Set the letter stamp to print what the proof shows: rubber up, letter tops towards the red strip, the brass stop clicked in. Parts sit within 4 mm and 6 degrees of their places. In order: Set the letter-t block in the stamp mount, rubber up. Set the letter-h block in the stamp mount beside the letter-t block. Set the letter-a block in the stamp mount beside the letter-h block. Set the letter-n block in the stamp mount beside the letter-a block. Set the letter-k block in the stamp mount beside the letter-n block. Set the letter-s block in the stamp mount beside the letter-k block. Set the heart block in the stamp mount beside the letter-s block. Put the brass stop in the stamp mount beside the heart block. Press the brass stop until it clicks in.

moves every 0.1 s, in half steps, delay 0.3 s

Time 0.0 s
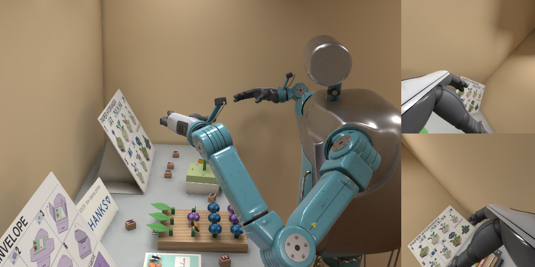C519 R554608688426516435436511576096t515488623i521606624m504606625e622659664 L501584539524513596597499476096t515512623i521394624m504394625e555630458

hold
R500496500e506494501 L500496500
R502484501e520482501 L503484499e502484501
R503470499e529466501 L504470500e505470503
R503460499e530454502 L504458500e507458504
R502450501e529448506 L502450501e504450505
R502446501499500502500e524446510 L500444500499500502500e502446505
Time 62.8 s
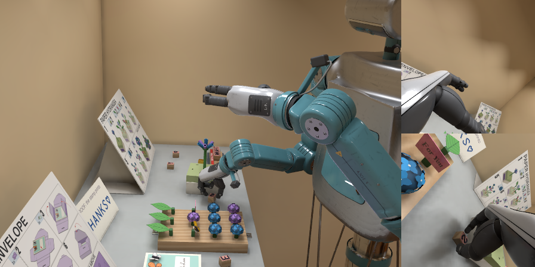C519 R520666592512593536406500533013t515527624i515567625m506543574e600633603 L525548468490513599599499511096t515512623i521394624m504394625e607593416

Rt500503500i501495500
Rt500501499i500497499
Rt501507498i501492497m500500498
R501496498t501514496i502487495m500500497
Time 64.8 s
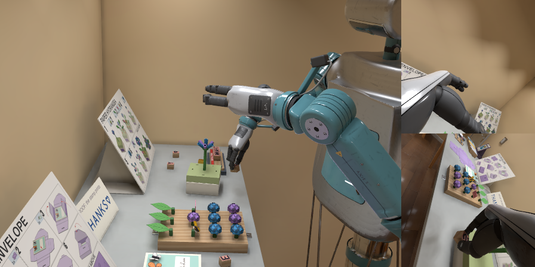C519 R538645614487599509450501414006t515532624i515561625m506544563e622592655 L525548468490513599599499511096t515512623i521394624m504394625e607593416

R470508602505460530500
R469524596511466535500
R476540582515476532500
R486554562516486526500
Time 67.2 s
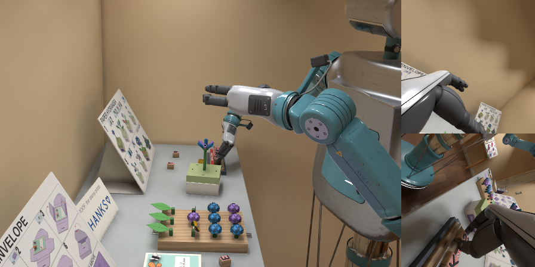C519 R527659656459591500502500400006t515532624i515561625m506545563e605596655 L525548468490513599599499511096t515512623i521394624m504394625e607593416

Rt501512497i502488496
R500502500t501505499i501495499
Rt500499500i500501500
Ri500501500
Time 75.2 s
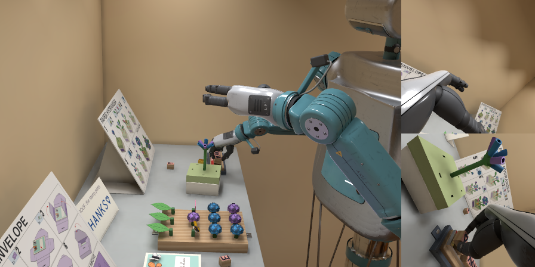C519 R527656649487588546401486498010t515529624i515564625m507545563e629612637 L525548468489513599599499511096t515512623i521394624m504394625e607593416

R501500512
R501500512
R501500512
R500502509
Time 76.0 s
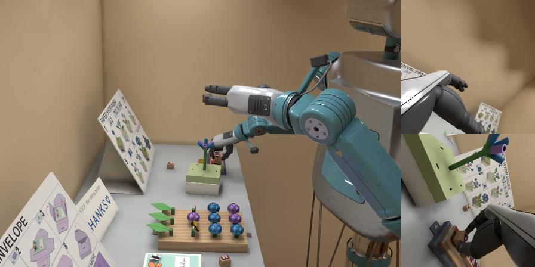C519 R527657653488588546401486499010t515529624i515564625m507545563e629611638 L525548468490513599599499511096t515512623i521394624m504394625e607593416

R498506508499500488500
R495506509498500486500
R494506508501500485500
R494506508500500487500
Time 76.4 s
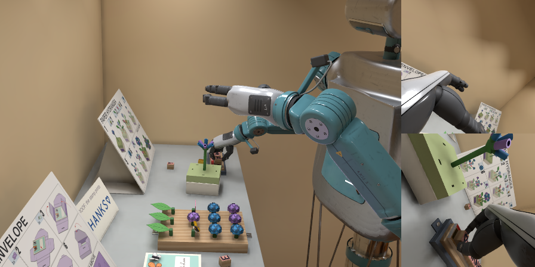C519 R527658654491588546400491499010t515529624i515564625m507545563e627610640 L525548468489513599599499511096t515512623i521394624m504394625e607593416

R497502510
R498502508499500497500
R499502506
Rt501511497i502489497
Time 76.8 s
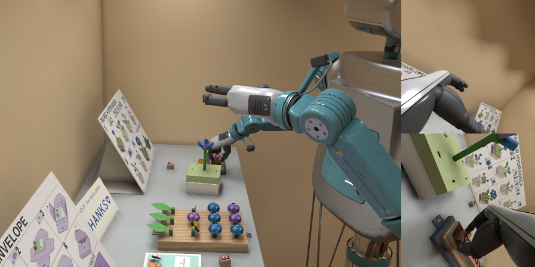C519 R526659656499589546400500499010t515529624i515564625m507545563e622608643 L525548468490513599599499511096t515512623i521394624m504394625e607593416

Rt500503499i500497499
R500500500t500499500i500501500
Rt500499500i500501500
Rt500498500i500502500
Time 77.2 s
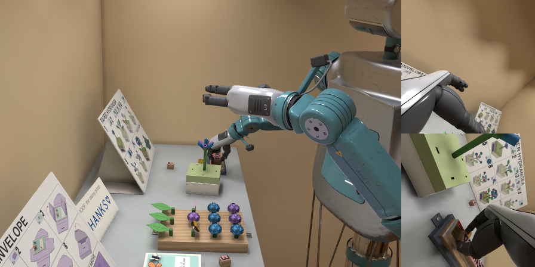C519 R526660657500589546400500499011t515528624i515565625m507545563e622608644 L525548468490513599599499511096t515512623i521394624m504394625e607593416

Rt500498500i500502500
Rt500496500i500504500
Ri500503500m500499503
Rm500500506
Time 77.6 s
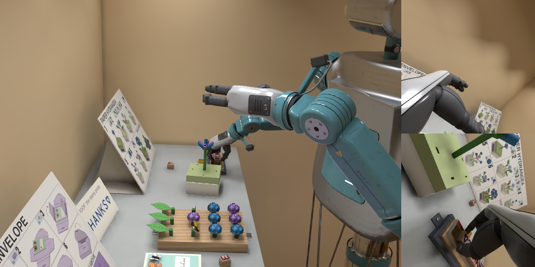C519 R526660657500589546400500499015t515526624i515567625m507545563e622608644 L525548468490513599599499511096t515512623i521394624m504394625e607593416

Rm500499507
Rm500500506
Rm500500502
Rm500500502
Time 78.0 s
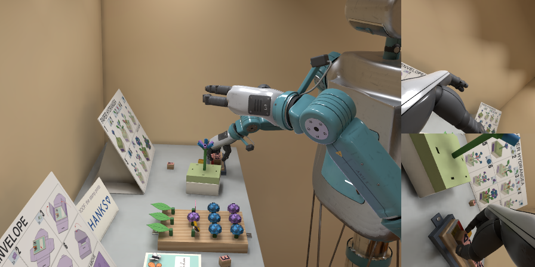C519 R526660657500589546400500499019t515523624i515570625m507544569e622608644 L525548468490513599599499511096t515512623i521394624m504394625e607593416

Rm500500502
hold
Rt500497500i500503500m500500502
R500494500t501496500i500505500
R500484500i500504500
R500466500
R499456502498502504500t500499500
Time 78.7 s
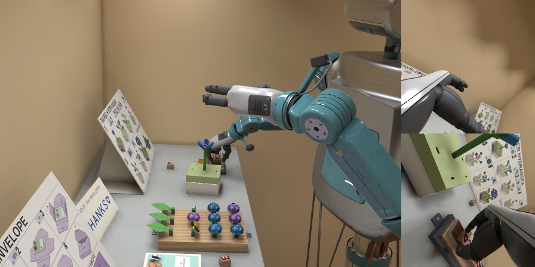C519 R526660657500589546400500499021t515521624i515572625m507543573e622608644 L525548468490513599599499511096t515512623i521394624m504394625e607593416

R493468505491514513500
R488484510483528525500e510528471
R489490517474540534500
R492492520468546535500
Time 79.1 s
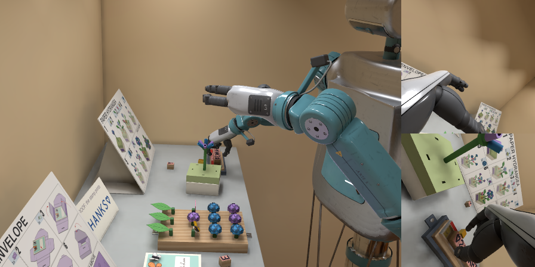C519 R526652657498590544400498501025t515519624i515575625m507543574e623607644 L525548468490513599599499511096t515512623i521394624m504394625e607593416

R495494522467550535500
R501498521465552534500
R508500520467554530500
R511502519468556527500
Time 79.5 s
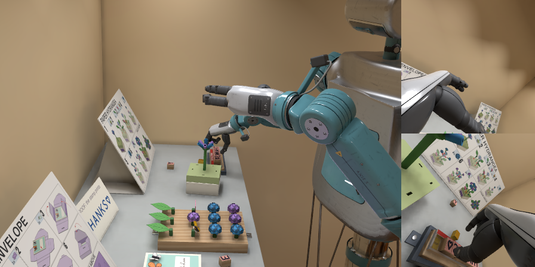C519 R523650660487595527408478534025t515519624i515575625m507543574e624617633 L525548468490513599599499511096t515512623i521394624m504394625e607593416

R510502516469558525500e474538437
R508504515468560522500e470526458
R504506513469562516500e464516477
R496508512472560510500e450514479
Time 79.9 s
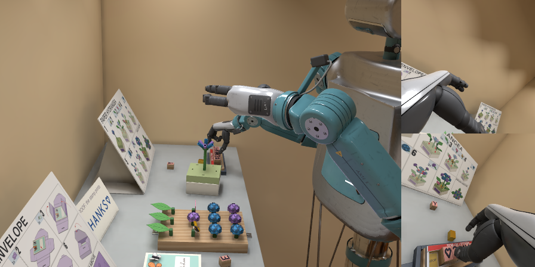C519 R524651663473596510436474573025t515519624i515575625m507543574e621627618 L525548468489513599599499511096t515512623i521394624m504394625e607593416

R486510509476556508500e434516475
R481512506479548502500
R482512504483536498500
R487512504489524499500
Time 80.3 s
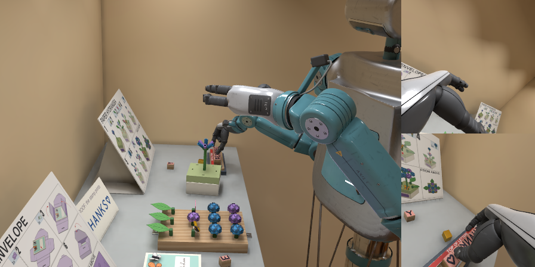C519 R524652666465594503478489597025t515519624i515575625m507543574e610630613 L525548468489513599599499511096t515512623i521394624m504394625e607593416

R493508501494512499500
R498502499498504499500
hold
R500500500
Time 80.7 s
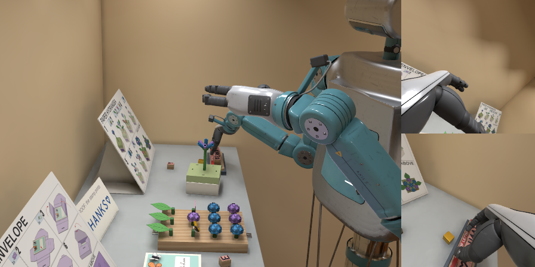C519 R521655667465594501502500600025t515519624i515575625m507543574e600631610 L525548468489513599599499511096t515512623i521394624m504394625e607593416

R496504503t500503500i500497500
R484520510t500504500i500496500
R470536514t500509499i501492499m500500497
R468542515500502500500t500503500i500497500m499500500
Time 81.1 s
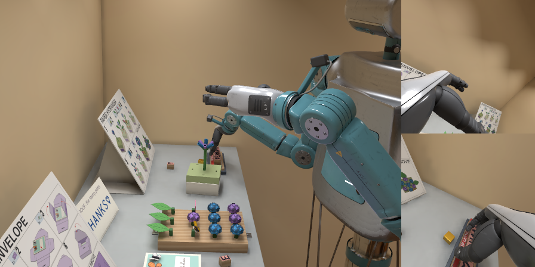C519 R521655667466594501503500600025t515519624i515575625m507543574e600631610 L525548468489513599599499511096t515512623i521394624m504394625e607593416

R471540512t500504499i500495499
R480532508t500498500i500501500m500500502
R487524503t500503499i500496499m500501500
R493518501t500500501i500500501m500500501
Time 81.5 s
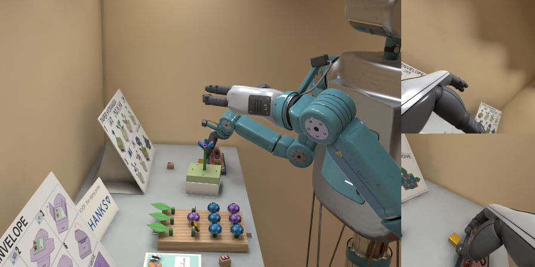C519 R515662670466594501503500600016t515525624i515569625m506543573e594630611 L525548468489513599599499511096t515512623i521394624m504394625e607593416

R496512500t500503501i500498501
Ri500498501m500500501
R500502500t500505500i500495500
Rt500505500i500494500
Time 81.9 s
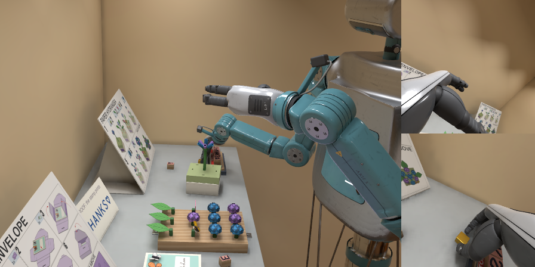C519 R512667670466594501504500600014t515526624i516568625m506543574e593630611 L525548468490513599599499511096t515512623i521394624m504394625e607593416

Rt500505500i500494500
Rt500501500i500498500
Rt500507498i501493498m500500499
R497494501t501513496i502487496m500500497
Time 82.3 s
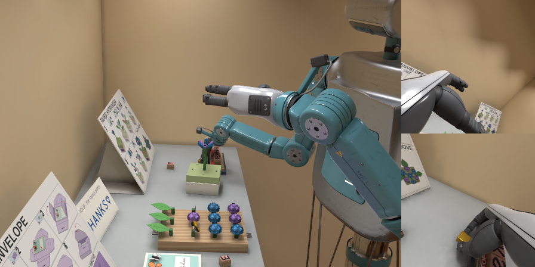C519 R512667670466594501504500600008t516530625i516563626m506543575e593630610 L525548468489513599599499511096t515512623i521394624m504394625e607593416

R487468500500506500500t501516494i502484494
R472452502500510500500t501515495m500500497
R468478501500512500500t502516495i503483494m500500497
R470512502500510500500t502517495m500500497
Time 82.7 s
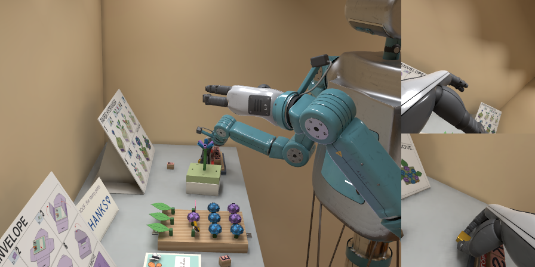C519 R512666670466594501504500600006t515532624i516562626m506544573e591630611 L525548468490513599599499511096t515512623i521394624m504394625e607593416

R482518500500506500500m500500497
hold
Rm500500497
hold
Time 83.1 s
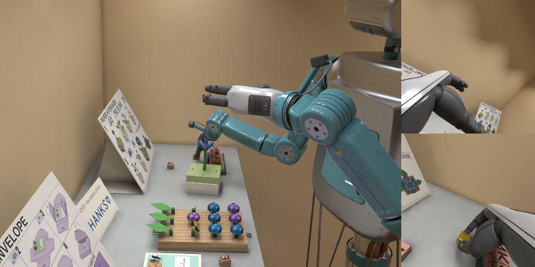C519 R505664671466594504512501599005t515532624i516561625m506544569e584628610 L525548468489513599599499511096t515512623i521394624m504394625e607593416

R500502500m500500497
R500506500
R500510500m500501497
R500510500
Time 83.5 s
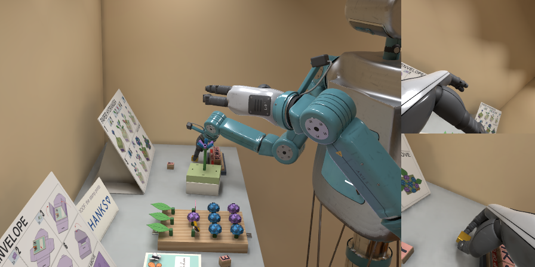C519 R505664671466594504512500599005t515532624i516561626m506544566e584628610 L525548468489513599599499511096t515512623i521394624m504394625e607593416

R500510500
R500510500
R500510500t502512497i501489497
Rt500503499i500497499
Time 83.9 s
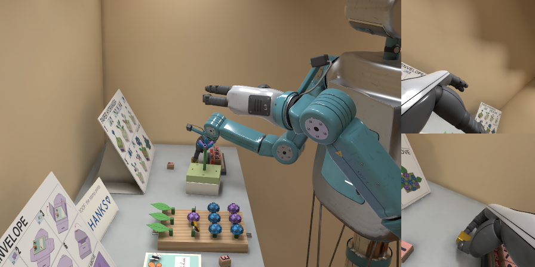C519 R505666671466594504512500599006t515532624i516561626m506545563e584628610 L525548468489513599599499511096t515512623i521394624m504394625e607593416

Rt500499500i500501500
Rt500499500
Rt500498500i500501500
Rt500498500i500502500
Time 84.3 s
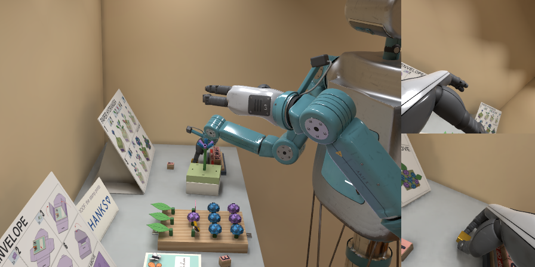C519 R505667671466594504512500599007t515531624i516562626m506545563e584628610 L525548468490513599599499511096t515512623i521394624m504394625e607593416

Rt500494500i500506500m500500502
Rt501492500i500509500m500499505
Rm500500506
Rm500500506
Rt500499500m500500506
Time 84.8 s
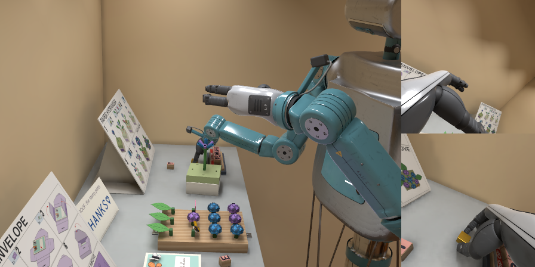C519 R505668671466594504512500599017t515525624i516569626m506544565e584628610 L525548468490513599599499511096t515512623i521394624m504394625e607593416

Rm500499505
hold
Ri499500499
hold
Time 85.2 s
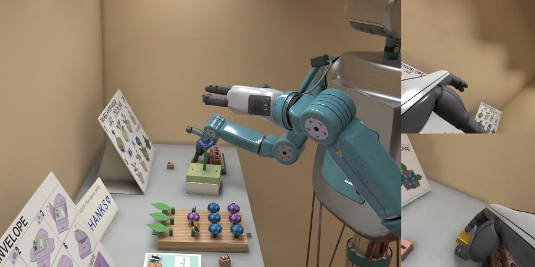C519 R505668671466594504512500599022t515521624i516573626m506544573e584628610 L525548468490513599599499511096t515512623i521394624m504394625e607593416

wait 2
R503492499t500497500i500502500
R504482500e508500506
R509466500
R509450500500498500500
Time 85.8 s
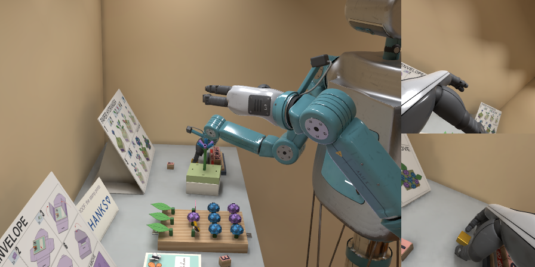C519 R505667671466594504512500599022t515521624i515573625m506543574e584628610 L525548468490513599599499511096t515512623i521394624m504394625e607593416

R506452501500484500500
R504460506501466503500
R504472513501454503500
R504480518500446504500
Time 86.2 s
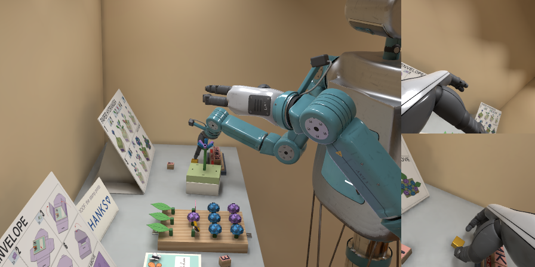C519 R507658670465594502508500600025t515518624i515575625m506543574e586628612 L525548468490513599599499511096t515512623i521394624m504394625e607593416

R503486520498442504500
R505490521497442505500
R504494522497442505500
R504496522498442504500
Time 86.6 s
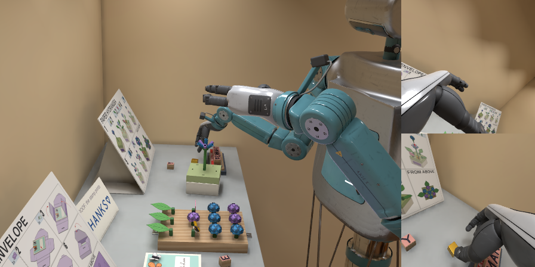C519 R508653673465593489470500595025t515518624i515575625m506543574e596626622 L525548468490513599599499511096t515512623i521394624m504394625e607593416

R504498522496442503500
R504500522495442504500
R502502521495442504500
R502504519496444503500
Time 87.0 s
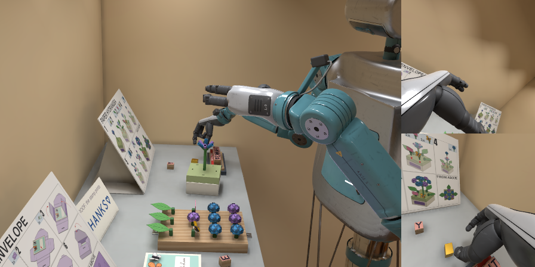C519 R509652677471592473432500573025t515518624i515575625m506543574e601618636 L525548468490513599599499511096t515512623i521394624m504394625e607593416

R500506513496448503500
R500508509496454503500
R500510504497466501500
R498512499500476500500
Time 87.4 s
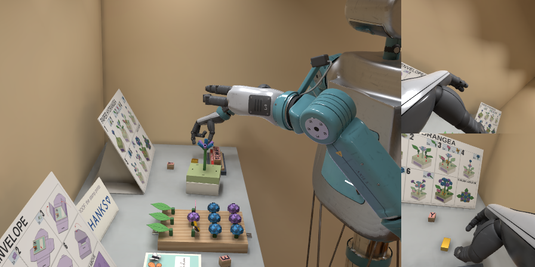C519 R510653681483590461408500540025t515518624i515575625m506543574e595608646 L525548468489513599599499511096t515512623i521394624m504394625e607593416

R499508497500488500500
hold
hold
R489518486500498500500
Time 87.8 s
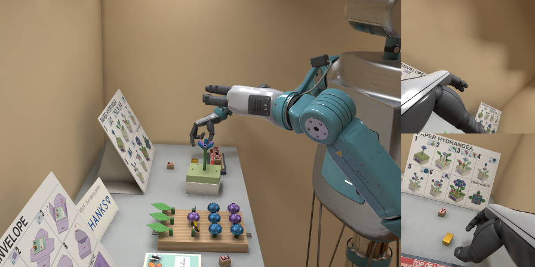C519 R510655681490590457402500522025t515518624i515575625m506543574e587603648 L525548468489513599599499511096t515512623i521394624m504394625e607593416

R479534471500496500500t500503500i500498500
R477540466t500504500
R482536470501498498500t501509499i501493499m500500498
R488532476t500502500i500499500m500500501
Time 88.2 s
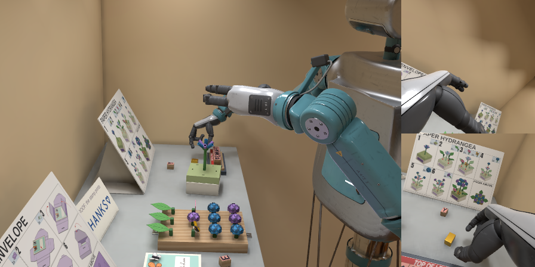C519 R508659678491590457402500520025t515519624i515574625m506543574e585604646 L525548468489513599599499511096t515512623i521394624m504394625e607593416

R492524485t500505499i500495500m500500499
R498518490t499500501i499501501m500500501
R500512496t500503500i500497500
R499506497t500503500i500496500
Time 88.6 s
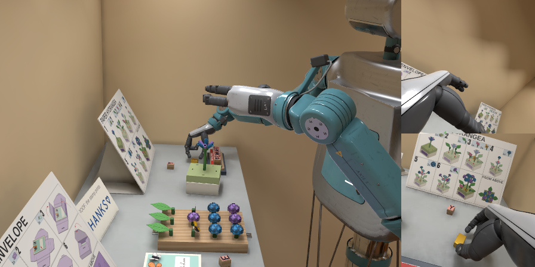C519 R505665672492590457402501519017t516525624i515570625m506543574e583607643 L525548468489513599599499511096t515512623i521394624m504394625e607593416

Rt500505500
Rt500499500i500496500
Ri500498500
Rt500505499i501495499
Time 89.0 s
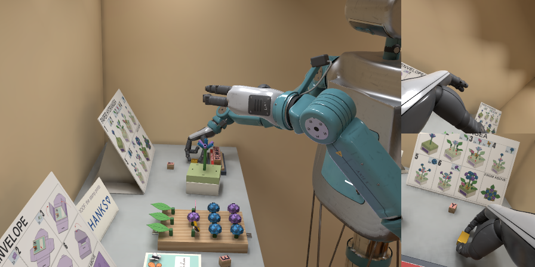C519 R505667672492590457402501519012t516528624i515567625m507543574e583607643 L525548468490513599599499511096t515512623i521394624m504394625e607593416

Rt501512497i502490497m500500497
Rt501517496i502486496
Rt501515496m500500497
Ri501486496m500500497
Rm500500497
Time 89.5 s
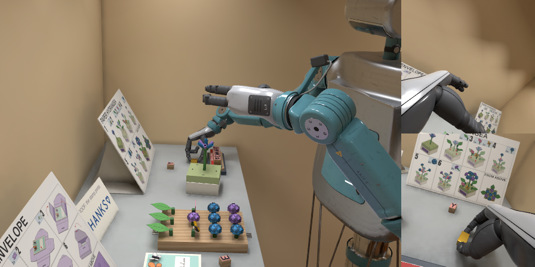C519 R505667672492590457402501519010t515529624i516565625m507543572e583607643 L525548468490513599599499511096t515512623i521394624m504394625e607593416

Rm500500497
Rm500500497
hold
R500496500m500500497
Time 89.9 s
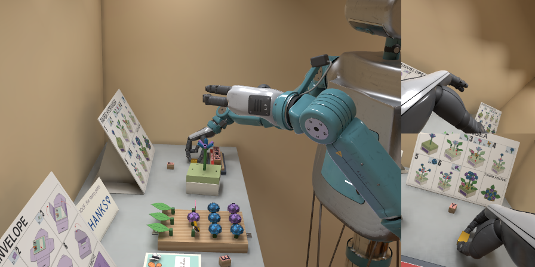C519 R505667672492590457402501519009t515529624i515565625m507543568e583607643 L525548468490513599599499511096t515512623i521394624m504394625e607593416

R502482492501498503500
R506464480501496503500
R517450462500492504500m500501498
R532442447501488507500
R557448442501482512500
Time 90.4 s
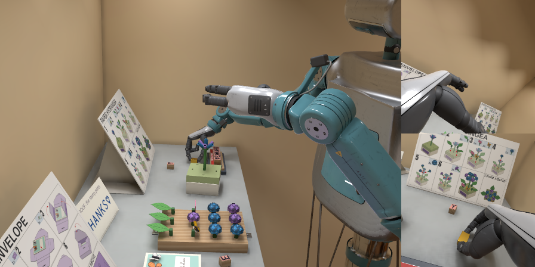C519 R505665670491590457402499518009t515529624i515565625m507543564e587609643 L525548468490513599599499511096t515512623i521394624m504394625e607593416

R574462444500478513500
R576482449498482513500
R568500456497486510500
R549516471499490506500
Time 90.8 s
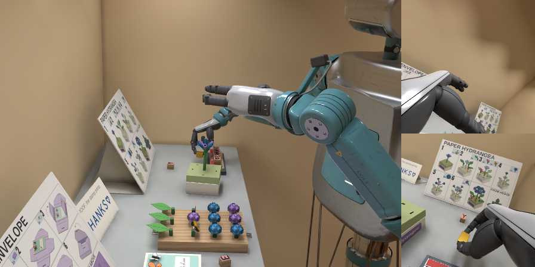C519 R514653659490590458401493508010t515529624i515565625m507544563e604614640 L525548468490513599599499511096t515512623i521394624m504394625e607593416

R527524487498494504500
R510518498
R502508501
hold
